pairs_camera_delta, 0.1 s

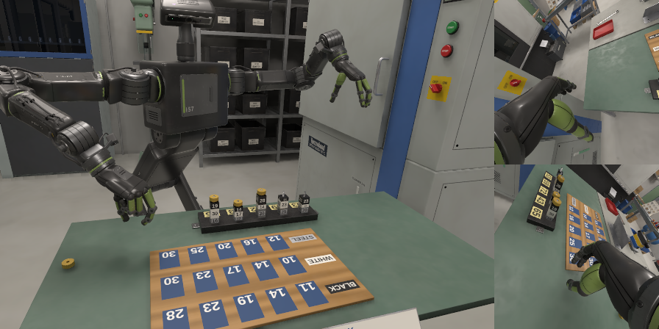R -272 129 741, -2 94 34, 99 6 -10, 35, tips 15 22 124, 24 72 126, 6 72 125, -10 40 66, -21 39 60. L 347 -218 1049, -3 94 34, -71 -26 65, 96, tips 15 12 123, 21 -106 124, 4 -106 125, -13 -107 122, -28 -104 102. Base. Camera 480, 3 -94 -34

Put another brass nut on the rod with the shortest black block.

R: position x=-45 y=+17 z=-17 rotation rx=+0.0 ry=+2.1 rz=+0.7 grip=+1 thumb thumb_x=+0 thumb_y=+0 thumb_z=+0 index index_x=+0 index_y=+0 index_z=+0 middle middle_x=+0 middle_y=+1 middle_z=+0 ring ring_x=+0 ring_y=+0 ring_z=+0 little little_x=+0 little_y=+0 little_z=+0 | L: position x=+0 y=+0 z=+0 | base forward=+0 left=+0 turn_left=+0.0
